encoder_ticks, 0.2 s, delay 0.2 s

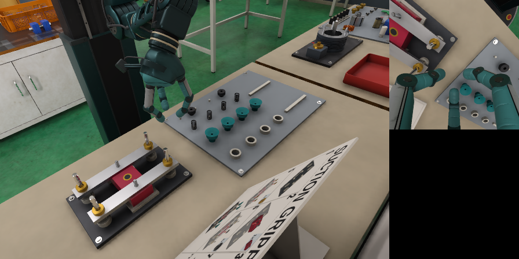R joints 0 3 114 -41 -104 -114, 393 -70 984, 0 0 -100, -17 99 0, 36, tips 0 -26 152, 23 13 152, -23 13 152. Torso joints 835. Base. Camera 818 -337 1350, -59 48 -66, 67 74 -6
2047,2078,3340,1581,865,749,36,0,-26,152,23,13,152,-23,13,152,835,0,0,2048

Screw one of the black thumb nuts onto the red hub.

2020,2094,3296,1564,818,846,36,0,-26,152,23,13,152,-23,13,152,835,0,0,2048
